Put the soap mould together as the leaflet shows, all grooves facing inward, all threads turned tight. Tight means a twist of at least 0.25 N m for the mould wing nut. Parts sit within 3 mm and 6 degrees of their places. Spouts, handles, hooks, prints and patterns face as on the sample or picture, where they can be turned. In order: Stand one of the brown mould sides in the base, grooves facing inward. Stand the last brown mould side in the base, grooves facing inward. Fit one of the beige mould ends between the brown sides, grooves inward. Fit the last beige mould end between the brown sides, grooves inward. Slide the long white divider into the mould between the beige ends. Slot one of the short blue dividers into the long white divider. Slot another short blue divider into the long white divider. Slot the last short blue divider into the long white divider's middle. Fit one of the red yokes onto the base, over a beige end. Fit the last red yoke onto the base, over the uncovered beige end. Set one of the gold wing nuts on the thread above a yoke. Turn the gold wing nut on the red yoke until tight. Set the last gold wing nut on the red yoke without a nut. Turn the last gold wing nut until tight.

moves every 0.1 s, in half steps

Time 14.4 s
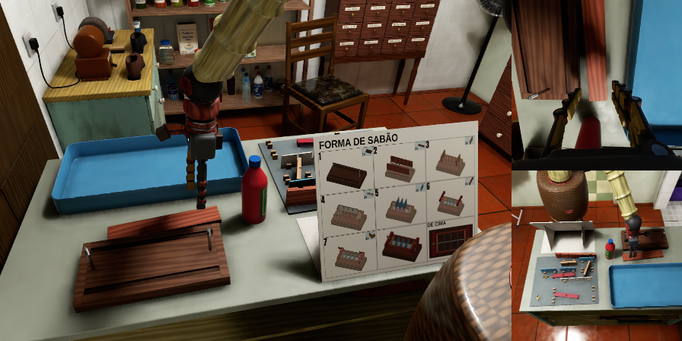C538 R463652419491600497470501595064e529507376

R533532519508498479500
R522528512504498488500
R513516506
hold
R503496498502500499500
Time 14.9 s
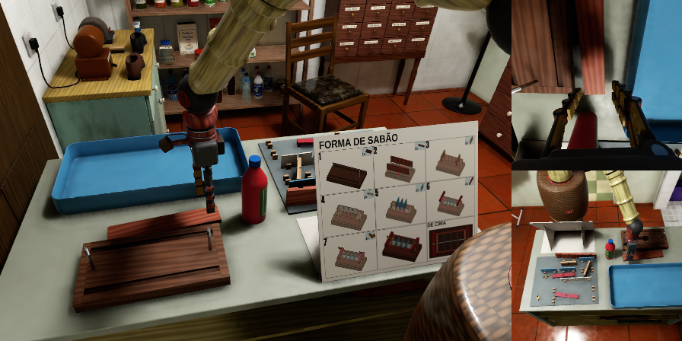C538 R466657422499600499470501595064e526513378

hold
hold
hold
R503496501
R504496502
R506496501
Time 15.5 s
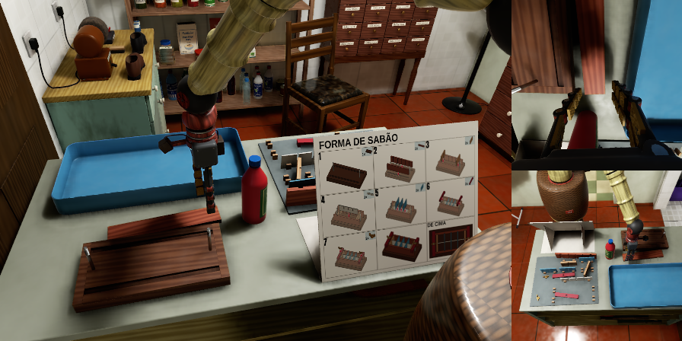C538 R467657422500600499470501595064e526513378

hold
hold
hold
R501508497501500502500
R501518494
R501524494
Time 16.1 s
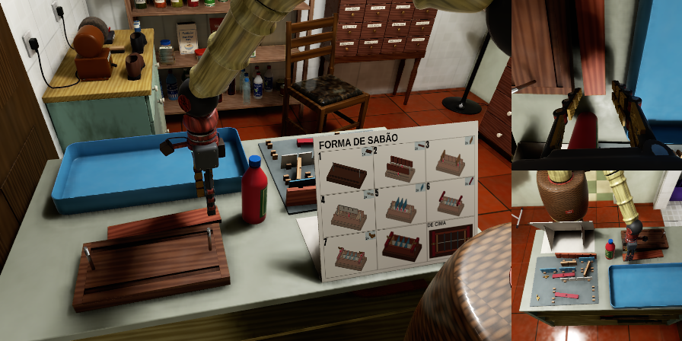C538 R467660421500600500470500595064e526514378

R502522499
R503522498
R504522500
R502518499
R502516499
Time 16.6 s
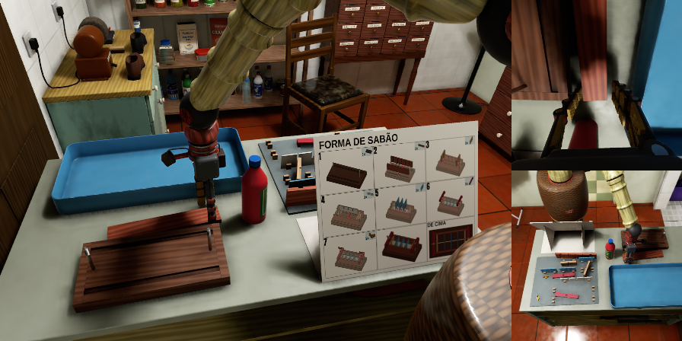C538 R467666421500600500470500595064e524519379

R502510499
hold
hold
R503494498501502502460
R503496498500502500460
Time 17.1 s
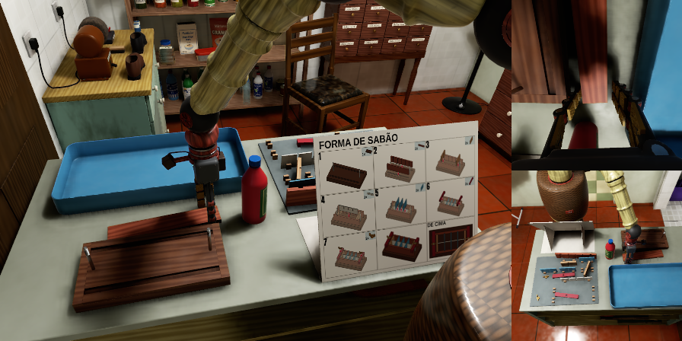C538 R467668421499600500470500595064e524520379

R502496499500500500460
hold
R502496499500500500460
R503496498500500500460
R504496500500500500490
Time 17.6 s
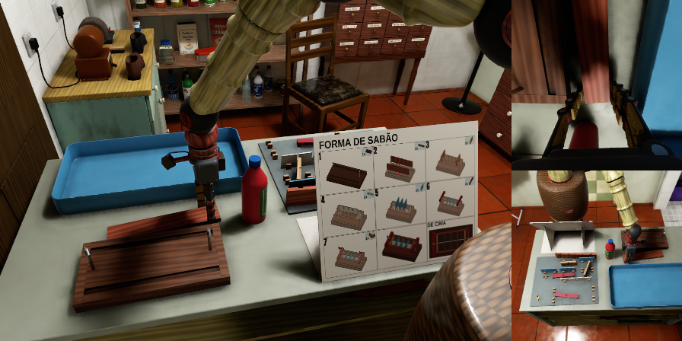C538 R466668421499600500470500595054e524520379

R504496500500500500490
R502496499500500500490
R502496499
hold
hold
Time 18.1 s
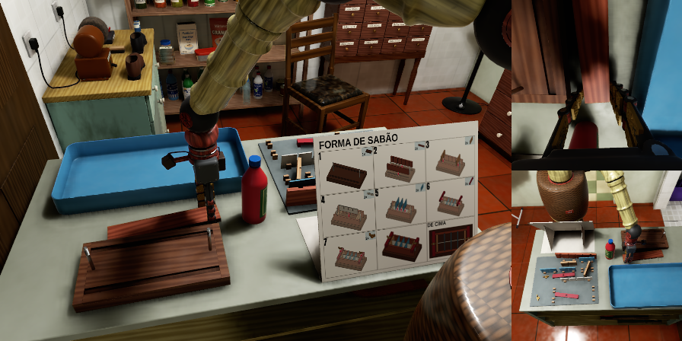C538 R467668421500600500470500595053e524520379

hold
hold
R502486499
R502474499
R502460499499500503500
R503450498
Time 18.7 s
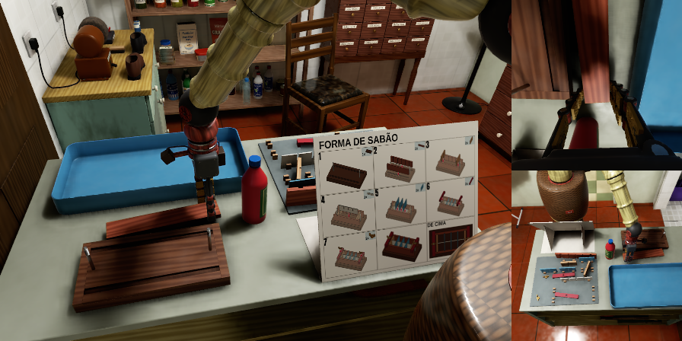C538 R467663421499600500470500595053e525517378

R503442501
R502442499
R502448499
R502456499
R502474499
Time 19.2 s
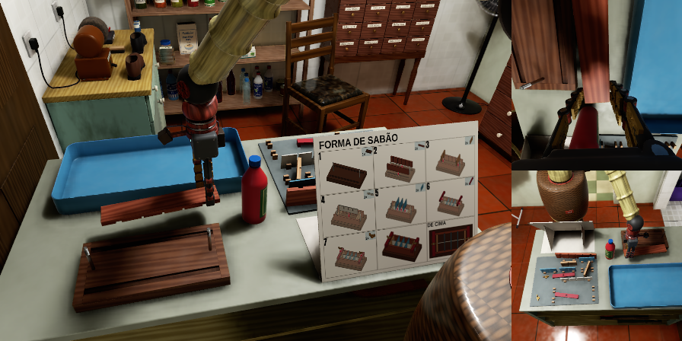C538 R467651421499600500470500595053e528508376

hold
hold
R503494501
hold
hold
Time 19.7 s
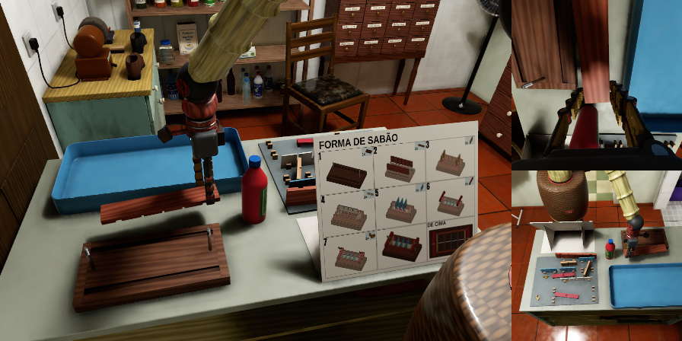C538 R467651421499600500470500595053e528508376

hold
R503494498
hold
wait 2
R503478489
R504462476
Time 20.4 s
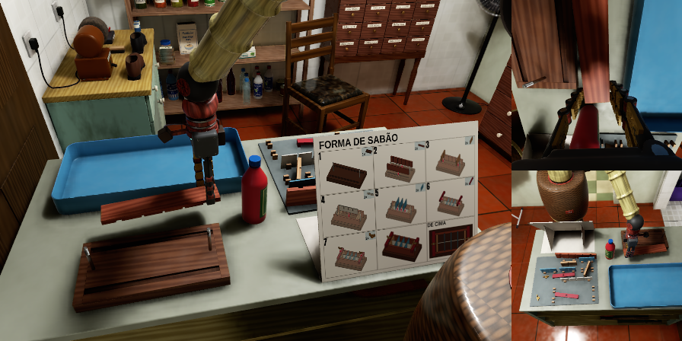C538 R467650420499600499470500595053e529506375

R507450451501502502500
R511452423498504501500
R511460404498504501500
R512470398498506501500
R514478397
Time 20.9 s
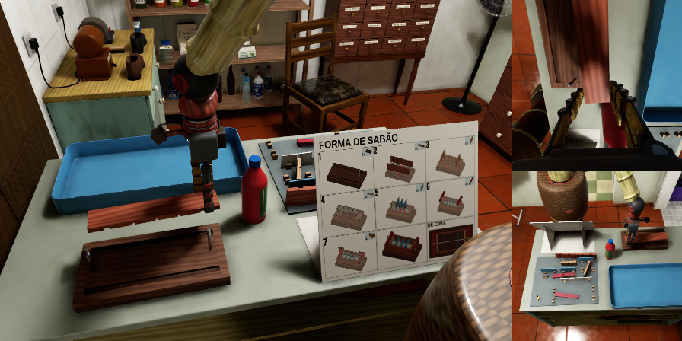C538 R469639401498600500473499596053e532493363

R514480397497504499500
R514488394497504499500
R513500395498506501500
R512526405
R509548424498504501500
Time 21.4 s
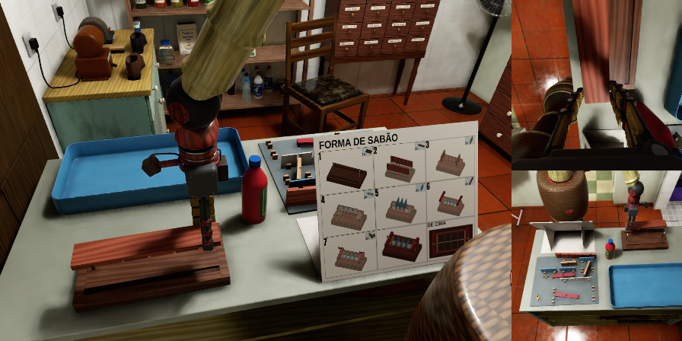C538 R472639374498600500478499597053e532487349

R507570455
R502576485
R502564499
R501542502
R503516501
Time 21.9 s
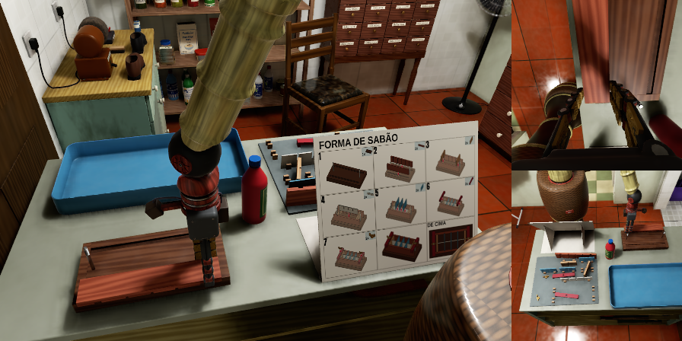C538 R473657369499600499479501598053e524497350

hold
hold
hold
hold
R502496499
R501498497
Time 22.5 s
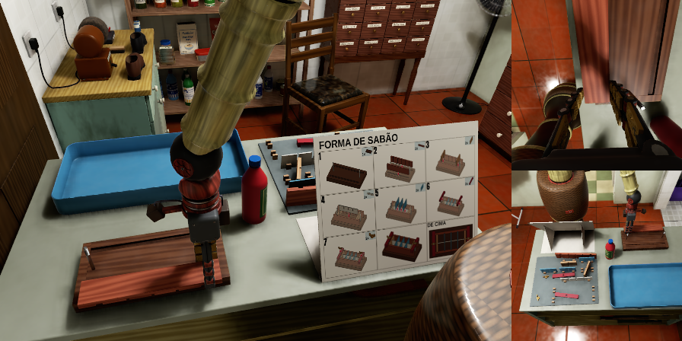C538 R473658368499600499479500598053e524498350

hold
hold
hold
R503502501
R504508502
R504510502
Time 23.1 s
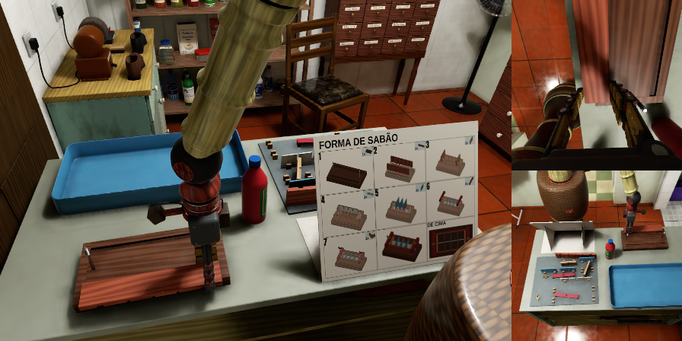C538 R473660369499600499479500598053e523499350

R503508501501500502510
R502504499
hold
hold
hold
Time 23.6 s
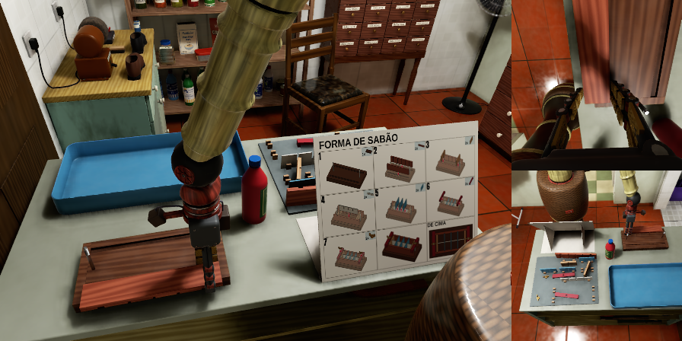C538 R473661369499600500479500598061e522500350

hold
hold
hold
hold
R502478499
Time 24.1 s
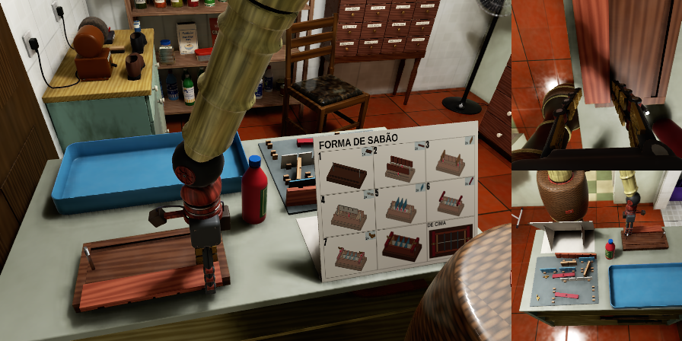C538 R473661369499600500479500598064e522500350

R502462499
R502452499
R506460499
R502472499
hold
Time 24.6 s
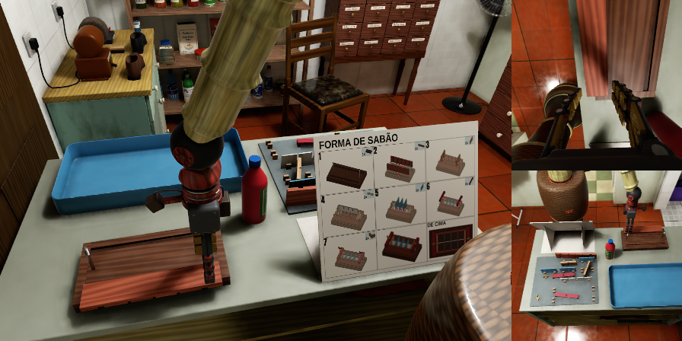C538 R473652369498600500479500598064e526494349

R502496499
hold
R503496498
R496494490501496506500
R487492482503492512500
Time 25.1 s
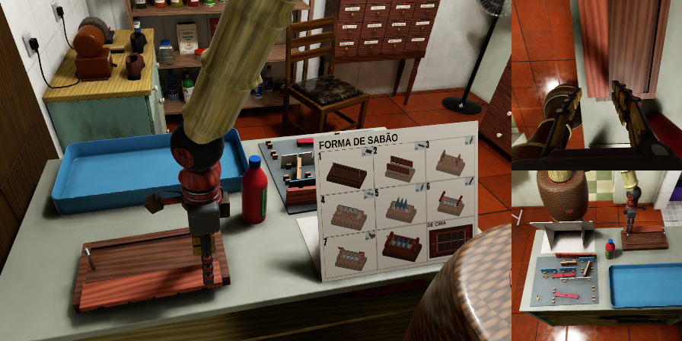C538 R472652367496600500477499597064e526494348

R485492479507486519500
R485492479510484524500
R486490481512484530500
R486492481512484530500
R489492486511486526500
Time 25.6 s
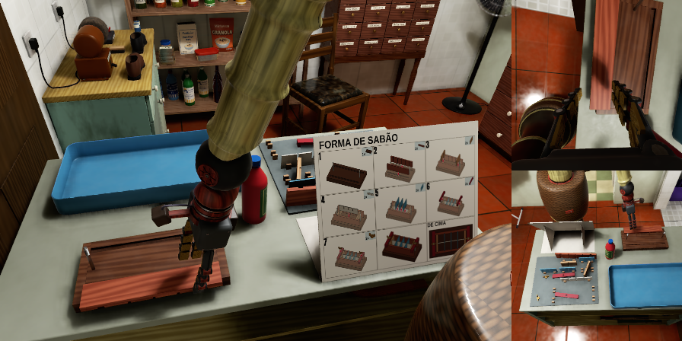C538 R467651362472596508466483592064e530490343

R491492489510490520500
R494492490509492518500
R495494489509492518500
R494496487513490520500
R493498485515490521500
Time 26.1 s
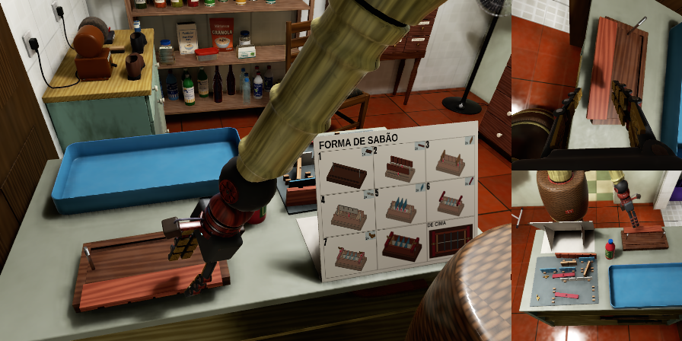C538 R464649360455588514463467587064e549500334

R492496484518492524500
R488494481521492527500
R485492479522492528500
R481492477525492529500
R481494477527494528500
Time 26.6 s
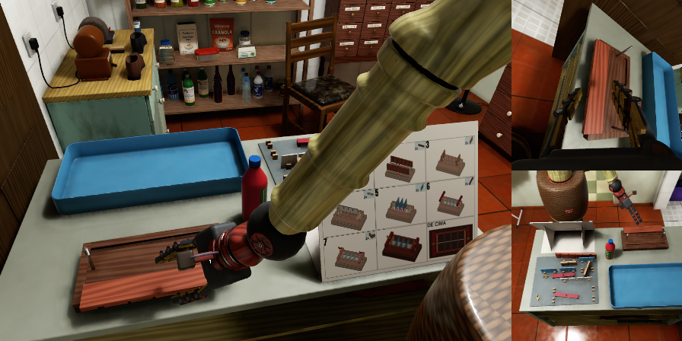C538 R460648355434570527468442575064e560510326

R482496476528496525500
R482498476529498524500
R480498475533498522500
R481504477533500519500
R482508478533504519500
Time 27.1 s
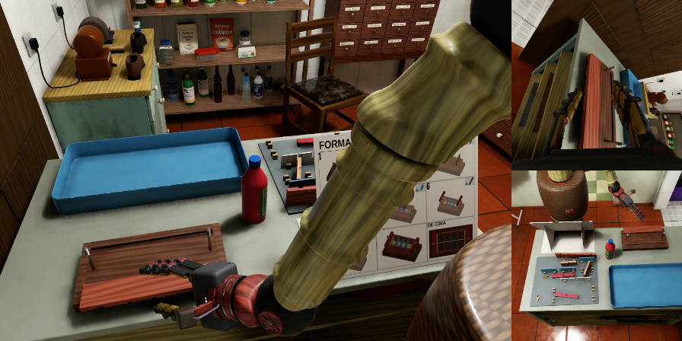C538 R454649349423546543481418554064e551519319

R486516481533504519500
R489520486532504518500
R495526492526504512500
R499530494517504508500
R502524496510502505500
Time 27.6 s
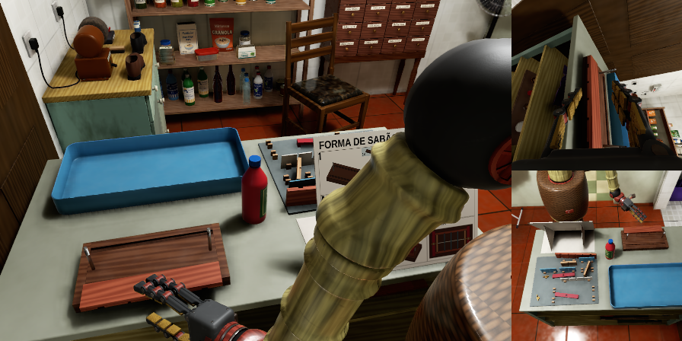C538 R451656346421526555493406534064e541538312

R503510498
hold
hold
hold
R498496515499500498500
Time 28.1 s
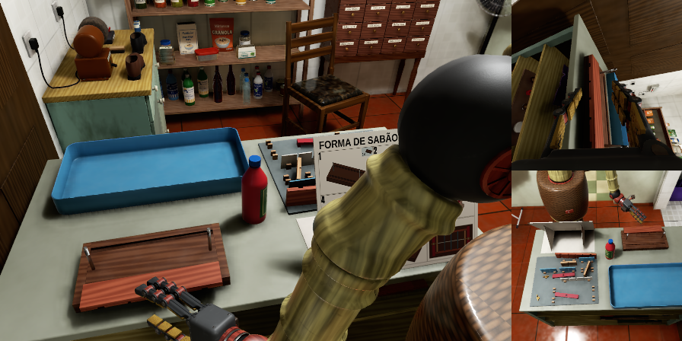C538 R452657346420525555493406533064e540541311

R494498532
R493502545
R493510545
R493510538
R495508526
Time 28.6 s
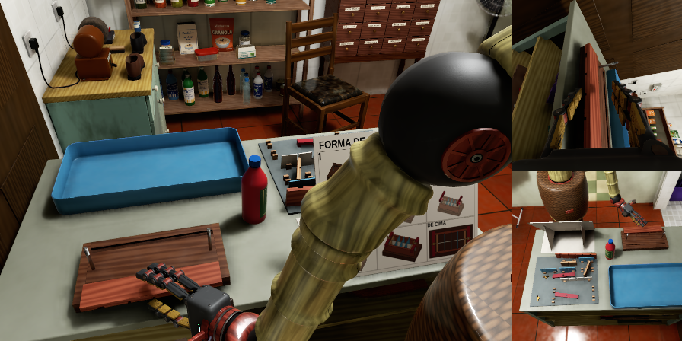C538 R449660357421526555492406534064e539543318

R499500513
Re440486509
hold
R502496499500500500460
R503496501500500500460
R503496501500500500460
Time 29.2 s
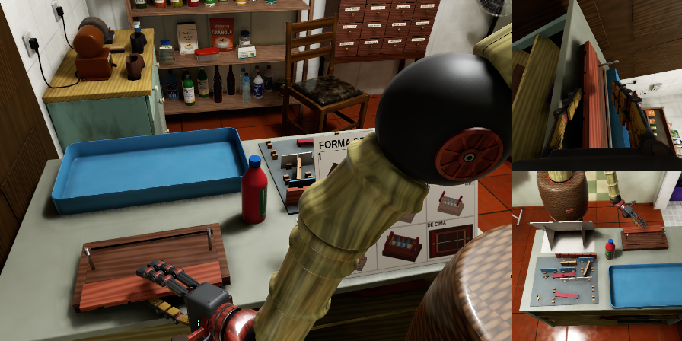C538 R448660358421526555492406534064e538543319

hold
R502496499
R502496499500500500460
R502496499500500500460
R502496499498500501460
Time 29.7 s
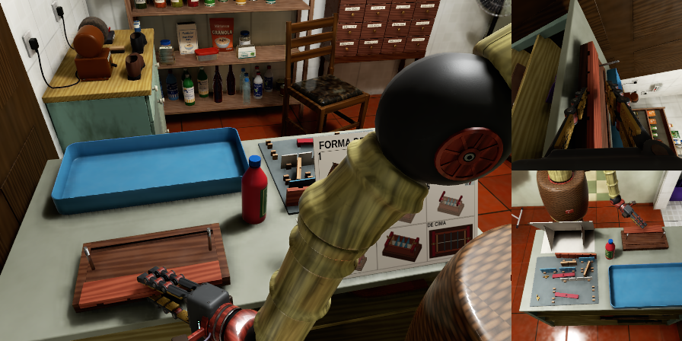C538 R449660358421527555492406534033e538543319

R503494501498500501463
R501494502
Re439490500
hold
Re441490499
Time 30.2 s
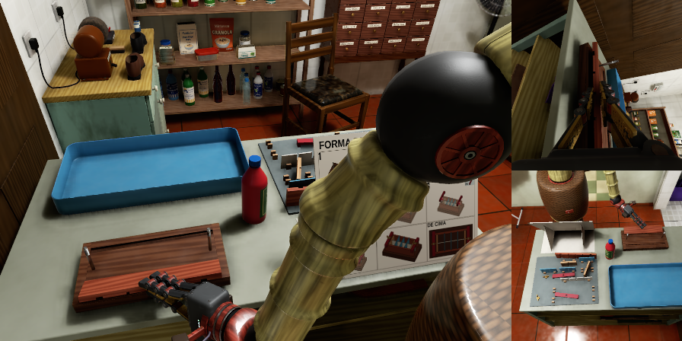C538 R448660358421526555492406534013e539543320

Re441490499
hold
R502496499500500500500
hold
hold
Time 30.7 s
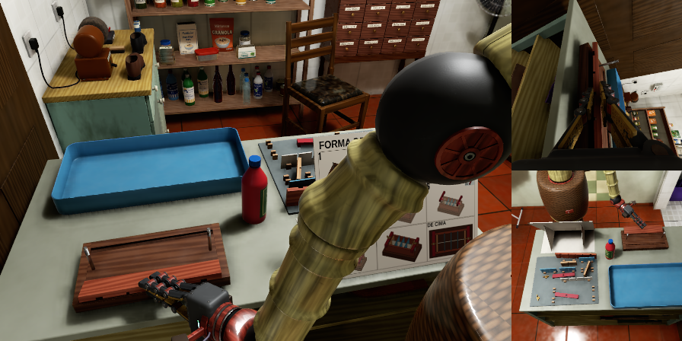C538 R448660358421526555492406534012e538543319

R502484499
R502468499
R502448499
R504436500
R504438500
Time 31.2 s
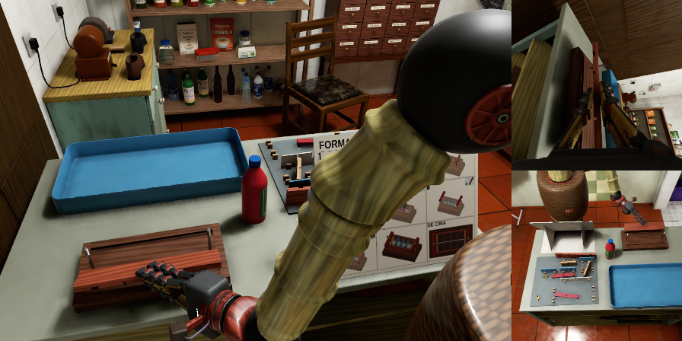C538 R449650358421527554492407535012e541535319

R503450501
R500472500
R500486500
hold
Re429484504
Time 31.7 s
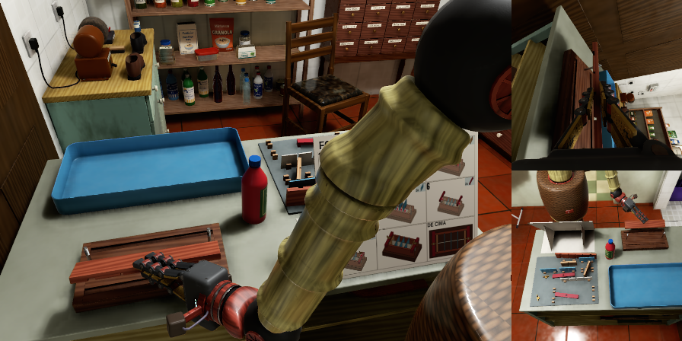C538 R449645358421527555492406534012e544530319

Re430484501
Re430484501
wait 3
R504476500
R504456500500500500500
R500438504494498494500
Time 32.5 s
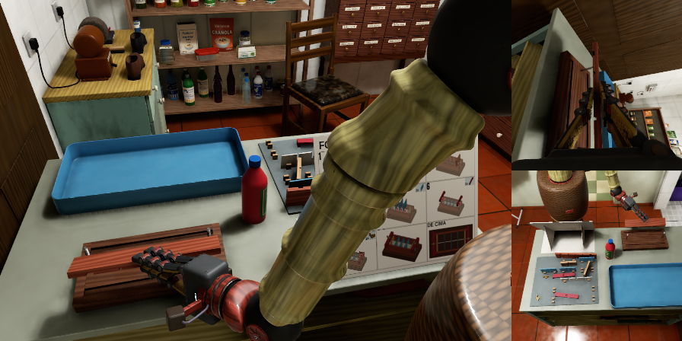C538 R449640358421528554492407535012e545526319

R500436512486498490500
R497444521479496485500
R497462525474496481500
R496472531472498477500
R495478534470498479500
